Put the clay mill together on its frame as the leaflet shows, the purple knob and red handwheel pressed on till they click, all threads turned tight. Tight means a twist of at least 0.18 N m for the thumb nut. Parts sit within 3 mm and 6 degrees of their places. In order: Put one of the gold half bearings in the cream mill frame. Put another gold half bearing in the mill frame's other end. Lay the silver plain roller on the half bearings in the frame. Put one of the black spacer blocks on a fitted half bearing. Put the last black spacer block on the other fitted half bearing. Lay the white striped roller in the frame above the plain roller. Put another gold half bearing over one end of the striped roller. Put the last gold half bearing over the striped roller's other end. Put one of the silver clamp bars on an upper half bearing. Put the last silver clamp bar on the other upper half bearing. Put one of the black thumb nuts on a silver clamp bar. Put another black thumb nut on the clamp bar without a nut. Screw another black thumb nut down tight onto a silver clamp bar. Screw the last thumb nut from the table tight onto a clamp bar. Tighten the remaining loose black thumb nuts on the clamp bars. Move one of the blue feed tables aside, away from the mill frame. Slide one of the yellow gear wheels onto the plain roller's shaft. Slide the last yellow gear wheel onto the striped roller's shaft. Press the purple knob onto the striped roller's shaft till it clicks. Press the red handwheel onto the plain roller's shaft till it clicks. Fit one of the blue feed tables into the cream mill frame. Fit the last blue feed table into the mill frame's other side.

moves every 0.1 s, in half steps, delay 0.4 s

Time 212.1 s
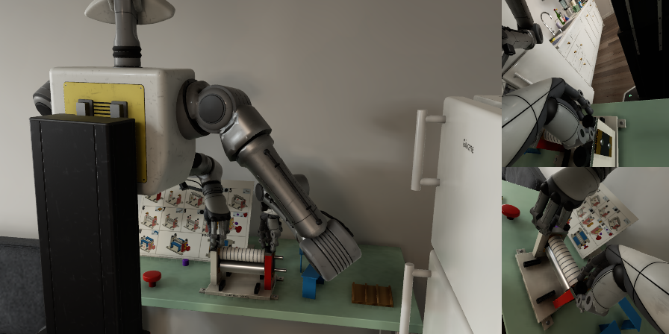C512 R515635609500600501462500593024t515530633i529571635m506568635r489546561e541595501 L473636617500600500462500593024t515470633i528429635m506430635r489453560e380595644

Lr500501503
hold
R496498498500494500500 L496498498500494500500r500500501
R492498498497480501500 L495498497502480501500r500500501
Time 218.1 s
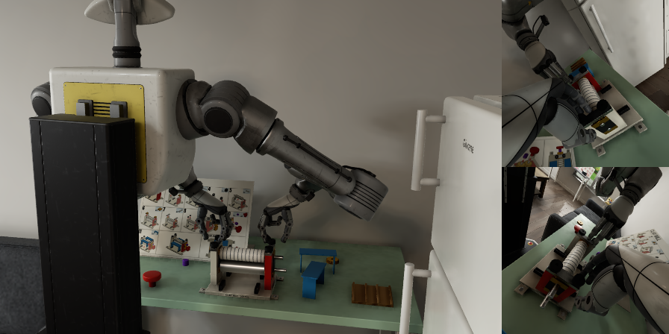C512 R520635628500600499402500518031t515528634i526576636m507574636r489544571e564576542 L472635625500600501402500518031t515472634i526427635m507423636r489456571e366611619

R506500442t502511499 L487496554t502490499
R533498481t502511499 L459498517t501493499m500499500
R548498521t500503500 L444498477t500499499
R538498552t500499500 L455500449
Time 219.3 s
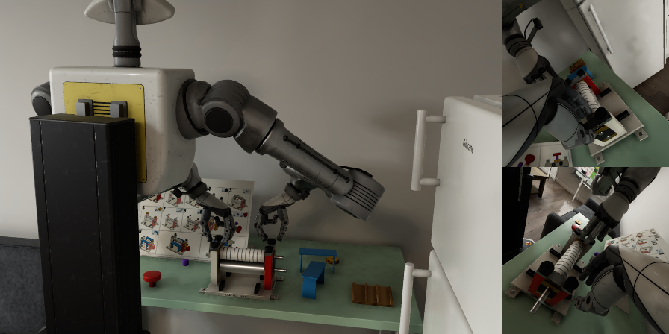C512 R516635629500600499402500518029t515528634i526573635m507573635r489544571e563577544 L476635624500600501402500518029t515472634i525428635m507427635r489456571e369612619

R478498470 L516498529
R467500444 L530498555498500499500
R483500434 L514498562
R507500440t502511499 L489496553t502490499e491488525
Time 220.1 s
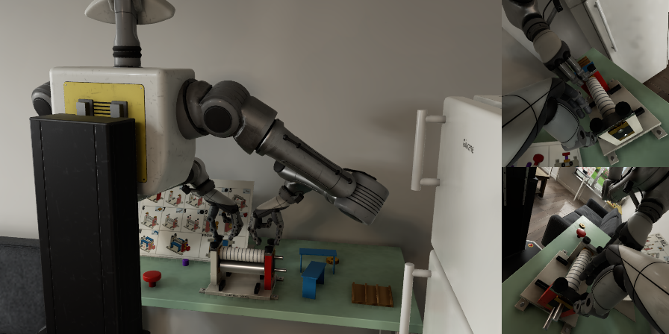C512 R513635618500600500402500518034t514523635i526574635m507574635r489544571e564577536 L479635635500600500402500518032t514475634i526427635m507426635r489456571e373609625

R489498553m499491498 L508504443i499510498
R462498520i498491499 L536502476m501511497
R449498477m500499500 L549498519i500500501m500504499
R454498446i500499500m500501500 L541498551i500499500m500501500
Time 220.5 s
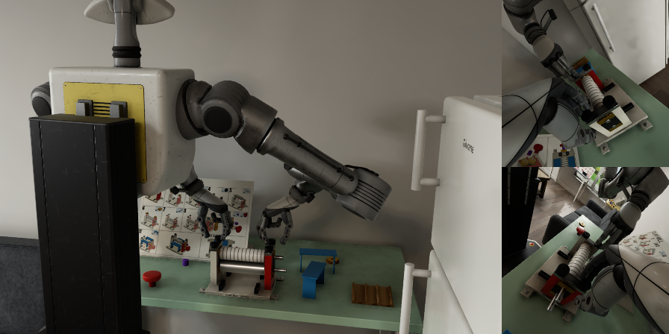C512 R521635625499600500402500518034t515529634i527581636m507576636r489544571e565575540 L471635627501600500402501518035t515472634i526425636m506417637r489456571e365611620

R480498435i500501500 L514496562t500499500i500499500m500499501
R505500444t502511498 L488496552t502490499
R533498481t502511498 L459498517t501493499e466498500
R549498519t500502499 L443498479t500498500e453510477
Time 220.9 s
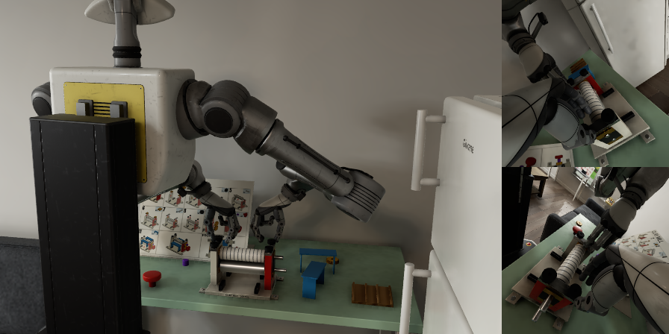C512 R514635625501600500402501518034t514522635i525573635m507573635r489544571e564577542 L478636627500600499402500518035t514479635i526427636m507427635r489456571e371611621

R538498552t500499500 L456498447e463516464
R519498567 L477502433e484518462
R489498553t500499501m499491499 L507504445t500501500i499510499
R462498520i498491499m500497500 L534502475i500503500m501511497
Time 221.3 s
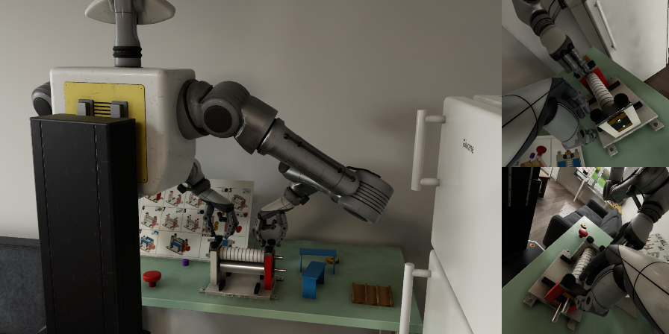C512 R517635617500600500402500518028t515529634i526574635m507574635r489544571e566575532 L474635635500600500402500518029t515472634i525426635m507426635r489456571e369609625

R449498477 L547498518
R455498444i500499500m500501500 L542498552i500499500m500501500
R480498435 L515496560m500499501
R505500444t502510499i500501500 L488496552t502490499
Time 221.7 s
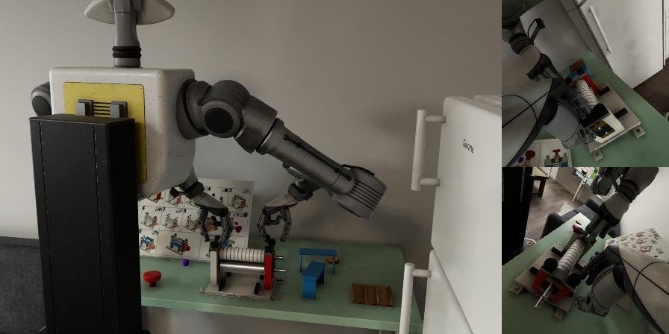C512 R517635628500600499402500518030t515528634i526574635m507573635r489544571e564576543 L474636624500600500402501518029t515472634i525427635m507426635r489456571e368612618

R533498481t502510498 L458498518t501492499m500499500
R548498521t500503499 L443498479t500498500
R538498552t500499500 L456498447
R519498567 L477502433t500501500e487520457
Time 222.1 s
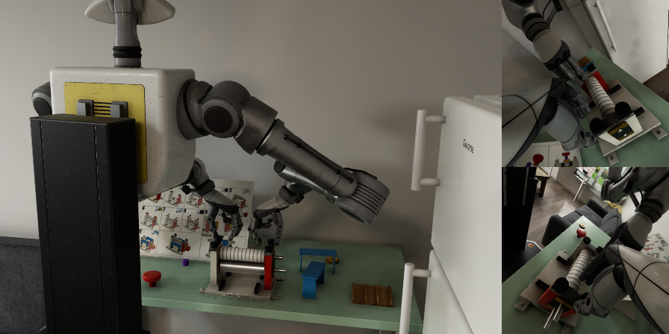C512 R514635617500600500402500518031t514526635i525573635m507574635r489544571e565575533 L478635635500600499402500518031t515474634i525426635m507427636r489456571e372609625

R490498552m499491498 L508504443i500511498
R462498520i498490499m500497499 L534502475i500503499m501511497
R447498476i500496500 L547498518m500504499
R454498446i500499500m500501500 L542498552i500499501m500501500
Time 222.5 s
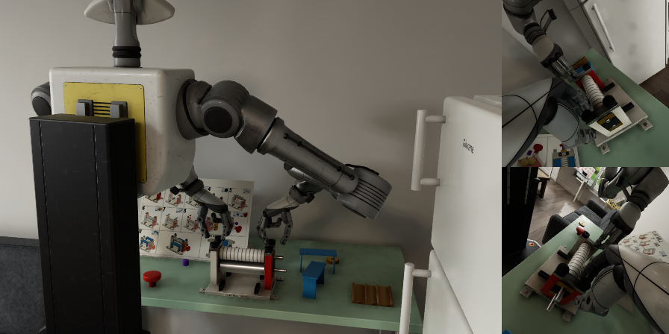C512 R521635625499600500402500518035t515528634i527582636m507576636r489544571e566575540 L471635627501600500402501518035t515472634i526424636m506417637r489456571e365611619

R482498436t500501500i500501500 L514496562m500499501
R505500444t502511499 L488496552t502490499
R533498481t502511499e507490479 L459498517t501493499
R549498519t500503500 L443498479t500498500
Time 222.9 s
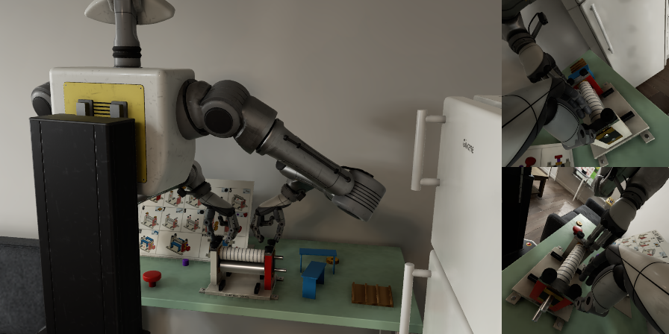C512 R514635625501600500402501518034t514522635i525572635m507573635r489544571e564577542 L478636627500600499402500518035t514478635i526427635m507427635r489456571e371612620

R538498552t500499500 L455498449
R519498567 L478502431t500501501
R489498553m499491498 L509504441t500501500i499511498
R462496520i498491499m500497500 L534502471m501511497e541506491
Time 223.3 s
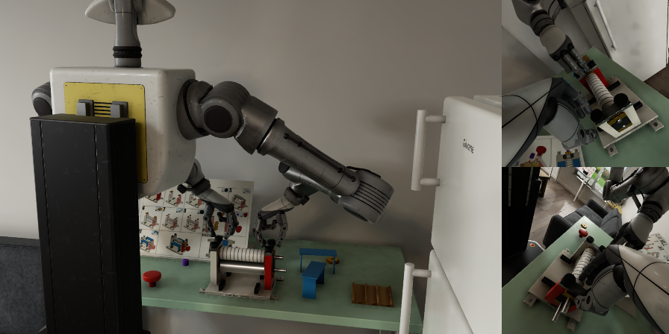C512 R519635618500600500402500518030t515530634i525573635m507577636r489544571e566574534 L473635634501600500402501518031t515471634i526421637m507426636r489456571e367609624

R447496476m500499500 L546496516i500500499e552494517
R456498447500498500500i500499500m500501500 L540496549500498500500i500499500m500501500
R491500450500486500500i500501500 L505498550500486500500m500499500
R520502467500470500500t502511499 L475498534501472498500t502490499
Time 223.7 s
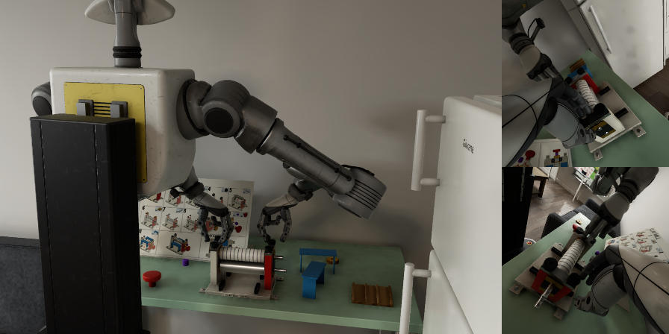C512 R519635628500600499402500518030t515528634i525575636m506573635r489544571e565576542 L473636625501600500402501518030t515472634i526427635m507425636r489456571e366612618

R523498499500464500500t502510499 L470500500501464498500t502491499
R509496521499466502500t501504499 L483500477501464498500t500497500
R499496520499478502500t500499500 L493498478500478500500t500500501
Lt500501500
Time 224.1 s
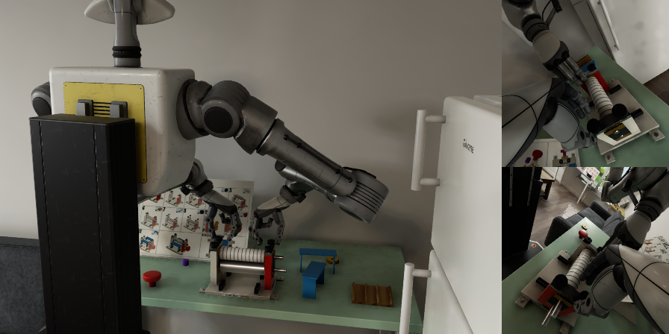C512 R515636619501600500400501507032t514526634i525574636m506574635r489544571e565575538 L477635633500600500400500508031t515474634i526427635m507426635r489456571e371612619

Lt500501500
hold
L496498498503502499500
L496498498503516499500
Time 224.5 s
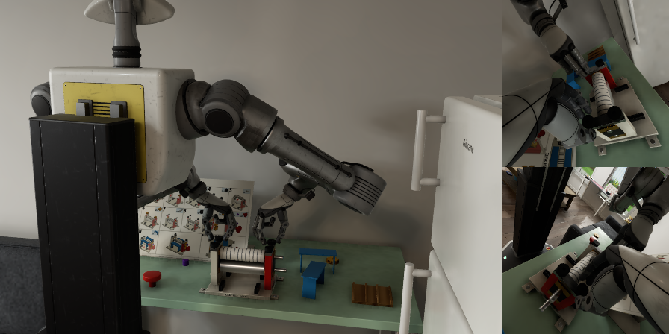C512 R517635622499600500400499491030t515528634i525574636m506574635r489544571e565574546 L475635630500600499400500491029t515472634i526427635m507426635r489456571e370615611

L498498499500530500500
L498498499500536500500
L497498501500534500500
L497496501500522500500
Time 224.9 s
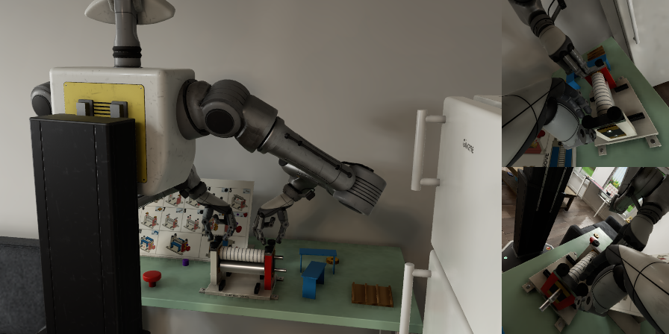C512 R517635622500600500400500491030t515528634i525574636m506574635r489544571e565574546 L475636630500600500400500493029t515472634i526427635m507426635r489456571e370615611

hold
L497498496
hold
hold
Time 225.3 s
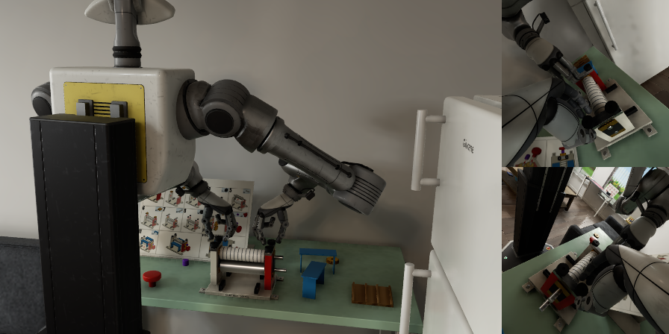C512 R517635622500600500400500491030t515528634i525574636m506574635r489544571e565574546 L475635630500600501401500517029t515472634i526427635m507426635r489456571e369611620

hold
L497500501
hold
L498500499
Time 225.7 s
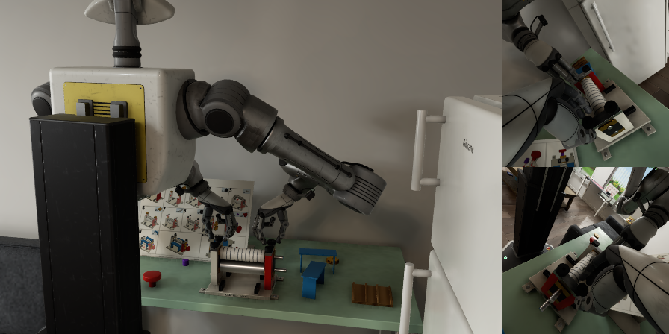C512 R517635622500600500400500491030t515528634i525574636m506574635r489544571e565574546 L475635630500600501402500518029t515472634i526427635m507426635r489456571e369610622

hold
L498498499
hold
L504498514
L512496541
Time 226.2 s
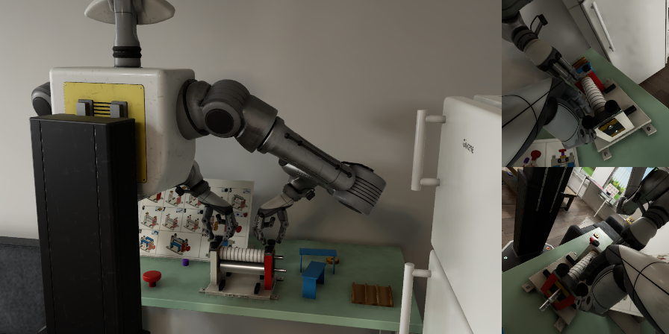C512 R517635622500600500400500491030t515528634i525574636m506574635r489544571e565574546 L475636630500600501402500518029t515472634i526427635m507426635r489456571e369610622

L501496537
L468498501
L453498461e462512470
L463498434e474520456
L490502429e501518464
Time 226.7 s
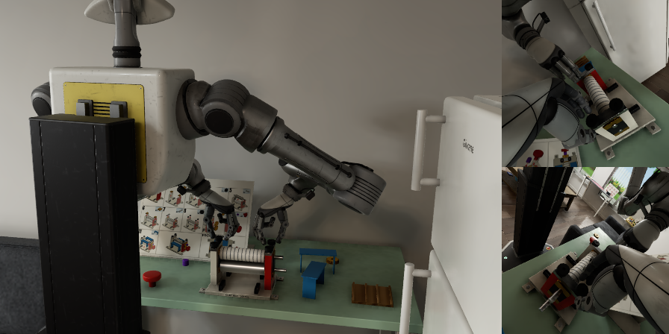C512 R517635622500600500400500491030t515528634i525574636m506574635r489544571e565574546 L477635634500600501402500518029t515472634i526427635m507426635r489456571e371609625

L520502450i500509499m501508499e531510485
L541500495i500501500m501508498e548496512
L548500542m500502500e550486534
L531500564498502499500e531480539
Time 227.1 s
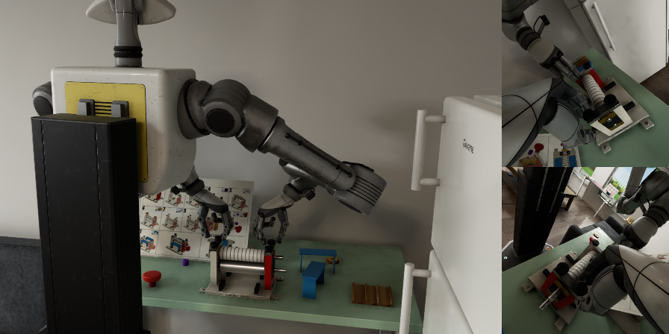C512 R517635623500600500400499491030t515528634i525574636m506574635r489544571e565574545 L471635630501600501402501518036t515472634i526420636m505419637r489456571e365611620

L502496567m500499500
L473496538t502489499
L448498495t501497499
L446496457
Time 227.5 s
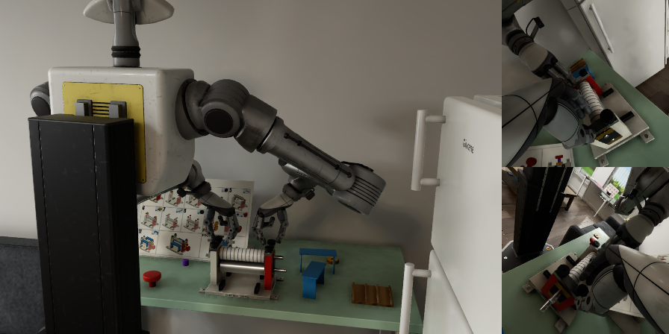C512 R516635622500600500400500491030t515527634i525574636m506574635r489544571e565574546 L479636629499600500402499518038t513482635i526427635m507427635r489456571e373610623

L464498433t500501500
L491502432i501509499
L521502452i500508499
L541498495i500502499m501508498
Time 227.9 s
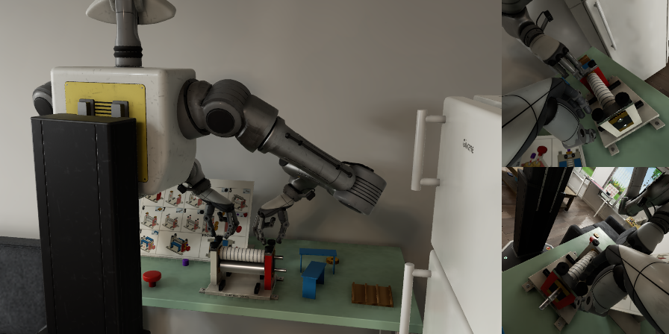C512 R517636623499600500400499491030t515527634i525574636m506574635r489544571e565574546 L474635635500600500402500519028t515471634i526427635m507426635r489456571e368609624

L549498540i500499500m500502500
L526500557500492500500i500499500
L488496548501476498500m500499500
L471498516500466500500t502490499m500499500e480520457
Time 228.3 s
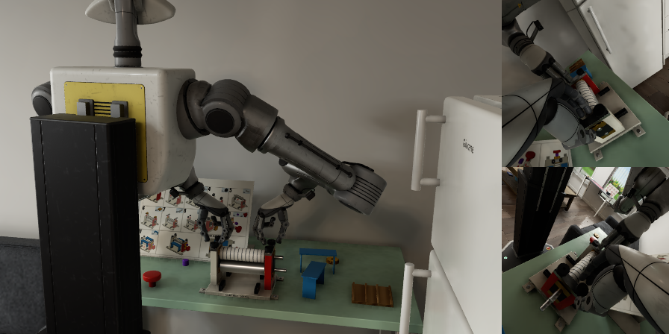C512 R517635622500600500400500491030t515527634i525574636m506574635r489544571e565574545 L473635624501600501402501519030t515472634i526427635m507425635r489456571e367612618

L477498483501464498500e492530434
L488498471501472498500t500499500e503524445
L496498482502486501500t500501500e504510472
Le503500495
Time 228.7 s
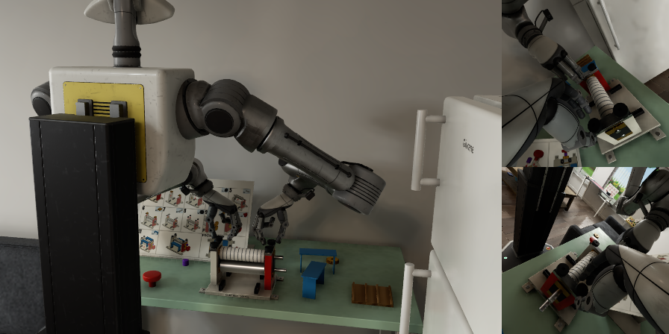C512 R517635623499600500400499491030t515527634i525574636m506574635r489544571e565574546 L478635633500600500401500511032t514475634i526426635m507427635r489456571e372611621

hold
hold
hold
L496498495
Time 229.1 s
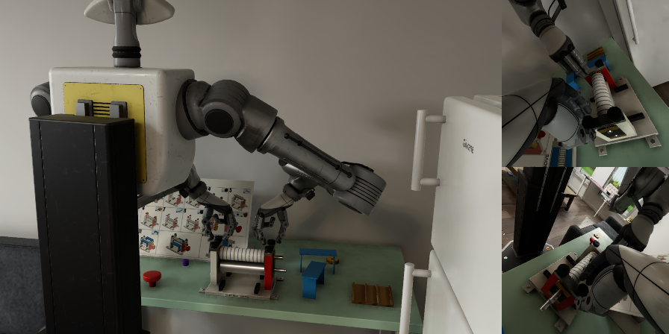C512 R517635622500600500400500491030t515527634i525574636m506574635r489544571e565574545 L475635630500600500400500491029t515472634i526427635m507426635r489456571e371615611

L496496495
L496496495
L496498498
hold
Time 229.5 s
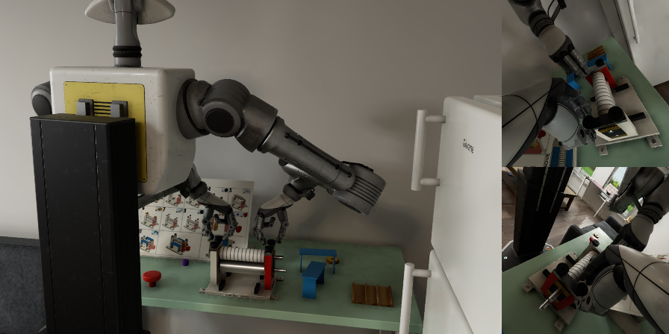C512 R517635622500600500400500491030t515527634i525574636m506574635r489544571e565574546 L475635630500600500400500491030t515472634i526427635m507426635r489456571e371615611

hold
Rt500502500i500498500m500499500 Lt500499500i500501500m500501500
Rt501505500i500494500m500495500 Lt501495500i500504500m500505500
Rt501508500i500491500m500492500 Lt501492500i500508500m500508500
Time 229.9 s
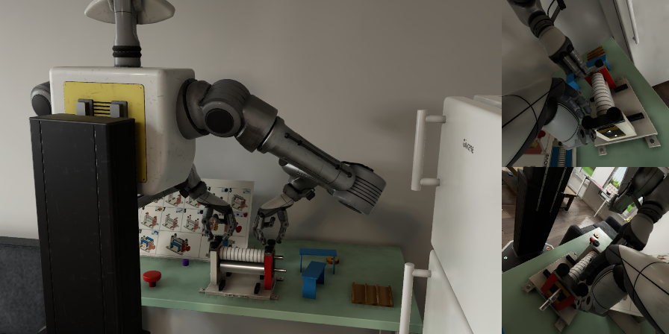C512 R517635622500600500400500491030t515527634i525574636m506574635r489544571e565574546 L475635630500600500400500491030t515472634i526427635m507426635r489456571e371615611

R498498499500502500500t501504500i500494500m500490500 L498498499500502500500t502490500i500510500m500510500
R498498499500516500500t500499500i500494500m500495500 L498498499500516500500t500494499i499502500m500502499
R496500498500530500500t501508498i500495499m500498499 L496500500500530500500t502478492i498507497m499509495r500500497
R496500498501536498500t503525492i498488496m500491495r500500498 L496500500500536500500t504464483i497514493m499516491
R498500499501538498500t505540483i497482492m499484491r500500497 L498498499498538499500t505462481i497518492m499519491r500500497
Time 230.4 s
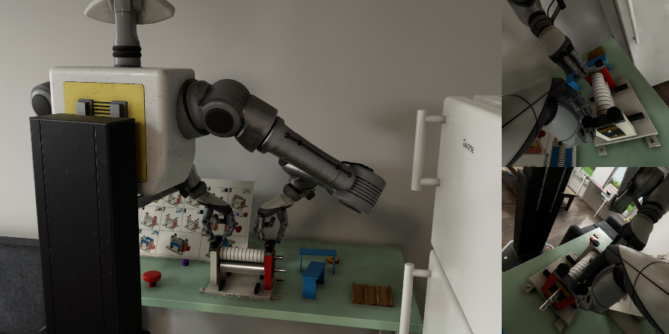C512 R517635622500600500400500491022t515530635i525568636m506569635r489544571e565574546 L475635630500600500400500491021t515468634i526431635m507431635r489456571e371615611

R498498499500538500500t506544479i496480491m499482490r500500497 L499496497498540499500t505461481i497521492m499521490r500500497
R496498498500538500500t506544479i496479491m499481491r500500497 L499496497498540499500t504462481r500500497
R496498498500538500500t506543480r500500497 L501496498500538500500t504462481r500500497
R497498496500538500500t506543479r500500497 L500496500500538500500t504462481i497518493r500499497
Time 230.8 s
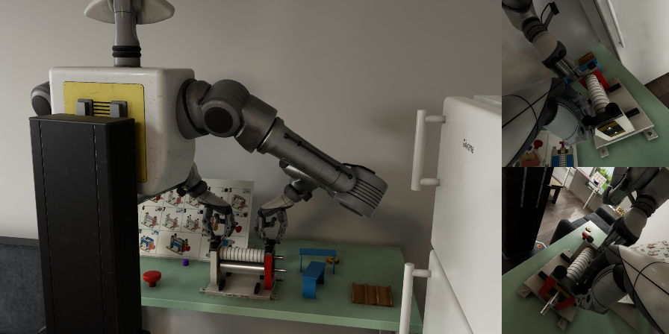C512 R517635622500600500400500509018t515531634i526565636m507565635r489544570e565575541 L475635630500600501400500509016t516465634i525432635m506432635r489456569e369612618

R497498496502538501500t506543479r500501497 L501496498498540499500t504462481r500499497
R496498495503538499500t506542479r500501497 L501496498498540499500t503463481r500499497
R496498495501540498500t505542480m498482491r500501497 L501496498500540500500t503463481i497519492
R496498495500540500500t505541480 L500496496500540500500t503463481r500499498e527476535
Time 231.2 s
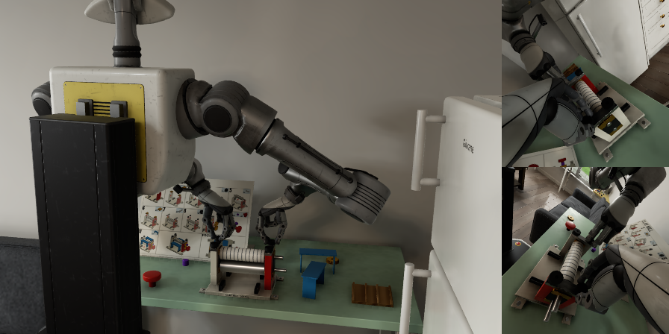C512 R517635623500600499408500540016t516533634i526565636m507564635r489544566e564577531 L474635630500600501408499540013t516464633i525434635m503434634r489456565e369605631

R496498495500538500500t505541481r500501498 L500496496500540500500t503463482
R496498495500538500500t505541481m500483491e466538475 L500496496500540500500t502463482r500499499
R495498497500538500500t505540481r500501499 L501498494500542500500t502463482
R496498495501538498500t505540481 L501496494500542500500t502463481
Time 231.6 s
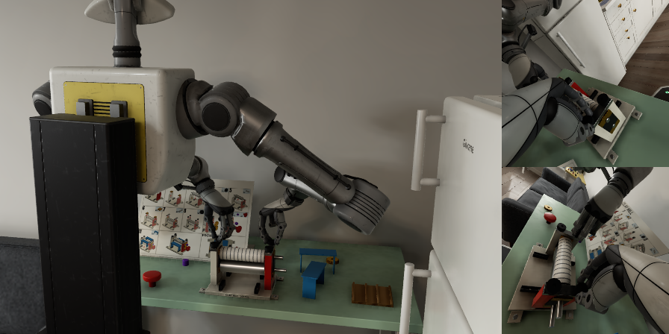C512 R517635622500600500424500565015t516533634i526565636m506564635r489545562e561581523 L474635630500600500423500564013t516463633i525434635m503434635r489455562e373599639

R496498495501538498500t505540481i496479491m498483491 L501496494500542500500t502463481
R495498497500536500500t505539482 L499496493500540500500t501463481i497521491
R495498497500522500500t505539482 L499496493500526500500t501463481
Rt505539482 Lt501463481
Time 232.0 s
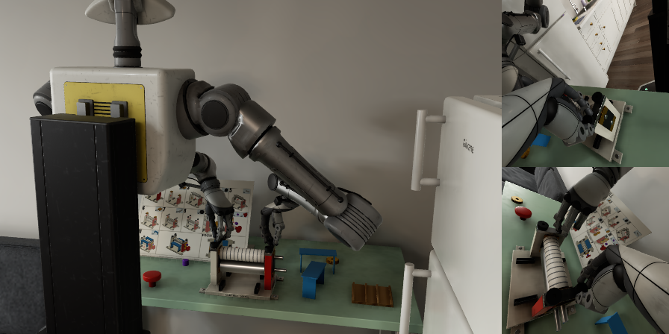C512 R517635623499600500442500582015t516533634i526565636m507564635r489546560e555587519 L475635631500600500441500581013t516464633i526433635m502435634r489454560e377595644

Rt505539482m500484492 Lt500463482m503519490
Rt505539482 Lt500463482
Rt504531488i495484494m499487494 Lt500463482
Rt501511497i498495498m499495498 Lt500463482
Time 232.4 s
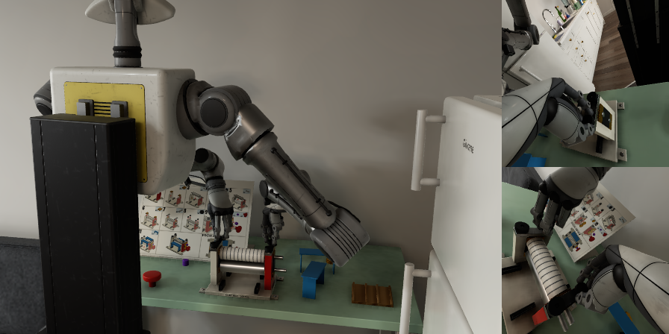C512 R517635622499600500464500593015t516533634i528565636m506564635r489546560e548594515 L475635631501600501462500593013t516463633i528434635m502435634r489454560e382591648

Rt500499500i501500500m499500500 Lt500463482
Ri501500500m500501500 Lt500463481i494521491
Ri501500500 Lt499463481
Rt500500499i500501500m500501500 Lt499463482m504519489
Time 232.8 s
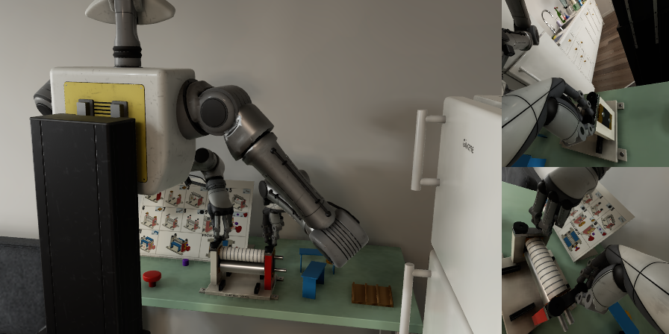C512 R517635622499600500464500593016t516533634i526566636m506565635r489546560e548594515 L475635631500600501462500593013t516463633i528434635m502435634r489454560e382591648

Rt500498499i500503499m500503499 Lt499463482
Rt499496499i499507499m500507499r500499503 Lt498463482
Rt499496500i499507500m500508500r500499506 Lt499462482m500517491
Rt500499501m501504501r500499506 L487496491498504504500t505461480i497522492m496516491
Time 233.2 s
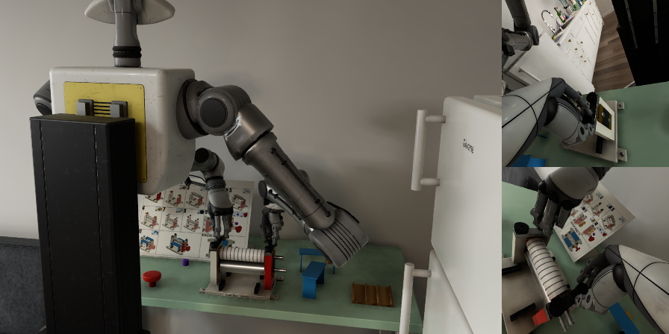C512 R517635622499600500463500593020t515530634i528566636m506566635r489546560e548594515 L475635631501600501462500593013t516463633i524433635m502435635r489454560e382591648

Ri499501500r500499506 Lt505460480i498521492
Rr500499505 Lt505460480m499512494
R497498496501498498500r500499504 Lt505460480m501512493
R497498496501486498500r500499502 Lt505461480m501511494
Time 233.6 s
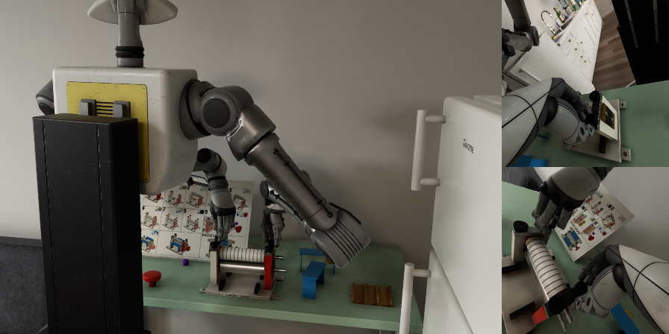C512 R517635622499600500463500593032t515526634i527574636m506574635r489545565e548594515 L476635631501600500464500593014t516465634i524432635m507439633r489454560e383591649

R495496497500466500500 Lt505461481
R494496499500436500500e568436546 Lt505461481
R494496499500412500500 Lt505461481
R496494498500402500500e568422589 Lt505461480
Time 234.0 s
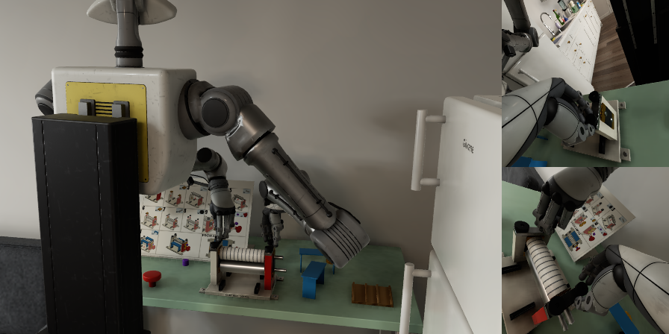C512 R517636622500600500461500592030t515527635i526574635m507574635r489544571e548594515 L477635631501600500464500593012t516465634i526432635m507440632r489454560e383590649

R498492499499400502500 Lt505461480
R494492499499398502500 Lt505461481
R494492499499402502500 Lt505461481
R494492499499436502500 Lt505461481
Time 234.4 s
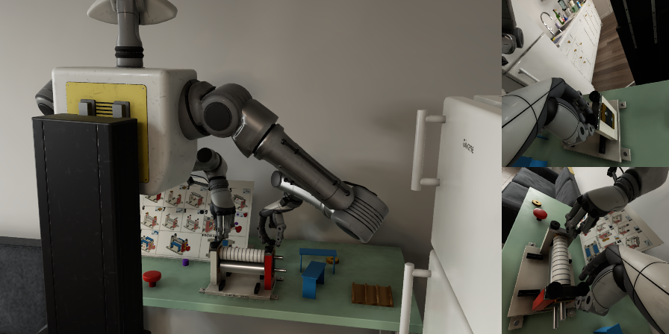C512 R517636622501600500421501561030t515527635i526574635m507574635r489543571e560582523 L477635631501600500464500593012t516465634i526432635m507440632r489454560e383590649

R494494499497474501500 Lt505461481
Lt505461481
Lt505461481
Lt505461481
